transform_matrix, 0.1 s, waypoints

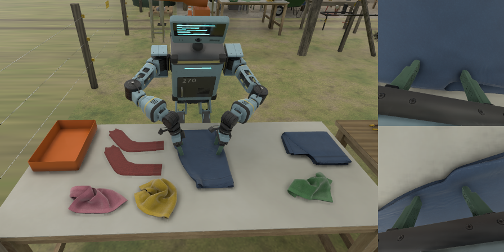R 578 -129 27, 1 26 -97, -100 2 -1, 80. L 583 79 23, -1 -25 -97, -100 2 0, 80. Base. Camera 1616 -173 931, -81 7 -58, 7 100 1
right matrix: -0.018 -1.000 0.010 0.578 -0.966 0.020 0.259 -0.129 -0.259 -0.005 -0.966 0.027; gripper: 0.080
left matrix: -0.024 -1.000 -0.006 0.583 -0.969 0.024 -0.246 0.079 0.246 0.000 -0.969 0.023; gripper: 0.080
base: 0.000 0.000 0.000

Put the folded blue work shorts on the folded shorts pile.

right matrix: -0.022 -1.000 0.016 0.579 -0.967 0.025 0.254 -0.129 -0.254 -0.010 -0.967 0.023
left matrix: -0.026 -1.000 -0.007 0.583 -0.969 0.027 -0.246 0.079 0.246 0.000 -0.969 0.019
base: 0.000 0.000 -0.001
